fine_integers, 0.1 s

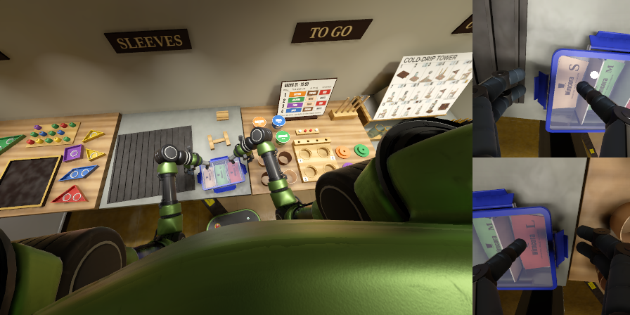R 418 -116 71, 0 6 -100, 0 -100 -6, 64, tips 0 -41 145, 12 40 146, -12 40 146. L 419 111 71, 0 -6 -100, -1 -100 6, 65, tips 0 41 145, 12 -40 146, -12 -40 147. Base. Camera 93 -14 866, 40 -9 -91, -23 -97 0
41810,-11617,7094,-30800,55,75,6400,0,-4114,14527,1151,3995,14639,-1151,3997,14645,41946,11054,7081,30773,-137,-41,6474,0,4147,14548,1152,-4045,14643,-1152,-4028,14656,0,0,0

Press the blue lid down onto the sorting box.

41787,-11598,6150,-30824,65,17,6443,0,-4145,14528,1151,4039,14569,-1151,4044,14577,41920,11077,6137,30780,-130,-14,6524,0,4186,14469,1152,-4085,14645,-1151,-4100,14659,17,-1,-1
